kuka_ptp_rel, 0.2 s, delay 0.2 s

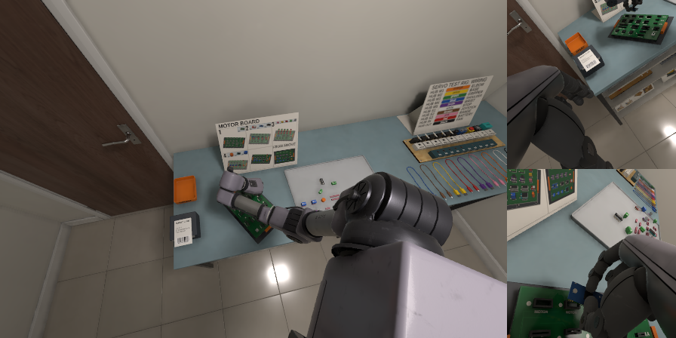R joints 8 5 71 -21 -106 135, 350 -399 70, 0 0 -100, -75 -67 0, 0, tips 16 36 108, 22 56 110, 5 44 63, -12 43 56, -28 39 51. L joints 4 47 139 74 -100 -6, 346 280 369, -23 8 -97, -55 81 20, 96, tips 15 12 123, 26 -105 124, 5 -106 125, -16 -106 122, -40 -102 103. Torso joints 659. Base. Head -64 60. Camera 189 -60 935, 22 -45 -87, -90 -44 0

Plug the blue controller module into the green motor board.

R: PTP_REL {A1 1.71, A2 -1.76, A3 -4.54, A4 -2.37, A5 3.57, A6 0.19}
L: PTP_REL {A1 -0.01, A2 0.16, A3 -0.03, A4 0.08, A5 0.12, A6 -0.01}
